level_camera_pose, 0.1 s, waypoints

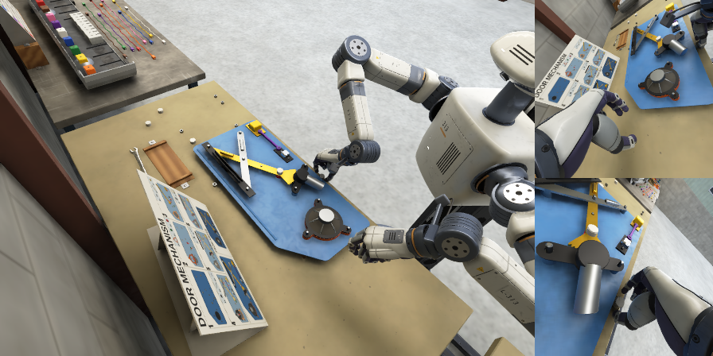R 247 805 690, 0 100 0, -62 0 79, 22, tips 15 21 124, 15 73 126, 6 44 74, -10 40 66, -21 39 59. L 293 664 318, 0 100 1, 92 0 -38, 47, tips 15 -16 124, 24 -78 125, 6 -78 125, -10 -41 66, -21 -39 60. Base. Camera 826, 5 77 63, 100 -6 0
R562701422500600500438500579022t500500500i500500500m500500500r500500500l500500500 L573666329500600501592500462047t500500500i500500500m500500500r500500500l500500500 B500500500

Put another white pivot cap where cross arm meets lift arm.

R562703422500600500438500579023m500500499l500500499 L573666329500600501592500461047m500499500
